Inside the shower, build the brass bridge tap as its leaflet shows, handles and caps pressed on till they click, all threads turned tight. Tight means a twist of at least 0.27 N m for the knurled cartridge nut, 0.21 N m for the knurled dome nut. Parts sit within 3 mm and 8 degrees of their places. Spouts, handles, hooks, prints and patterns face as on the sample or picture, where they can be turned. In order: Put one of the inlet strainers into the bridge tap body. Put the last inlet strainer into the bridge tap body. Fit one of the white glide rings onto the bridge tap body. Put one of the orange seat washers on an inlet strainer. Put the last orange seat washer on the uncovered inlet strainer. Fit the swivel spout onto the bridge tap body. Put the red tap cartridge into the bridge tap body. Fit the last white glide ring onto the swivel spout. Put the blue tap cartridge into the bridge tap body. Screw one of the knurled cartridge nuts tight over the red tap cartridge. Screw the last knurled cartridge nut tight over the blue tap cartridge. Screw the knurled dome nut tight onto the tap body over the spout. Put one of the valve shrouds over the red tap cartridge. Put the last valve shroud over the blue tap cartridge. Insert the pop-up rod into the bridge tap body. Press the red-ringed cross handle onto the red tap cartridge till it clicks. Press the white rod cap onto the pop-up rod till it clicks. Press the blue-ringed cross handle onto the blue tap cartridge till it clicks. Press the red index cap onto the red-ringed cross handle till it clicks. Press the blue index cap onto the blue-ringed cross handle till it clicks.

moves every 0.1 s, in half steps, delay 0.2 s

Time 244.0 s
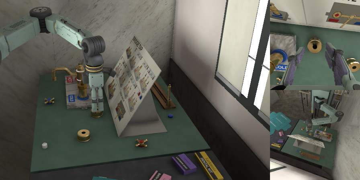C527 R463658531500600500533500405060e400591594

hold
R502512500
R504524502
R502532502
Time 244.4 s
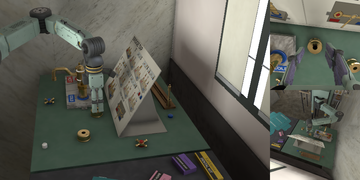C527 R463659531500600500533500405060e399591595

R500528500
R500518500
hold
hold
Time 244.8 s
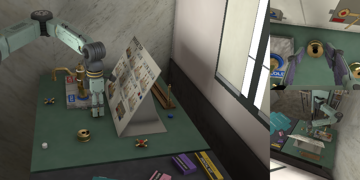C527 R464665531500600500533500405060e400595595

R500500500500500500482
hold
hold
hold
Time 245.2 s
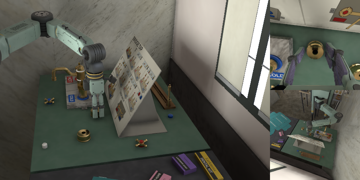C527 R464665531500600500533500405059e400595595

hold
hold
R500500500500500500492
hold
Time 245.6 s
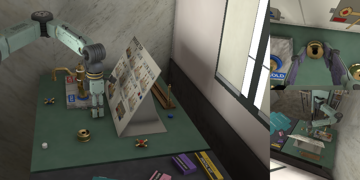C527 R464666531500600500533500405048e400595595

hold
hold
hold
hold
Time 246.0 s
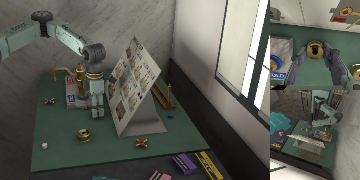C527 R464666531500600500533500405047e400595595

R500490500
R500480504
R497464514500496500500e488476501
R497452526500494500500e478470505
R494436548500492500500e462468508
R491426566500490500500e445464512
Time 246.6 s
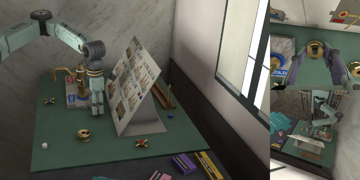C527 R464662532500600500534500406047e399593595

R489420578500488500500
R484422581500488502500
R480426589500488502500e436470507
R474434591502488500500e434474505
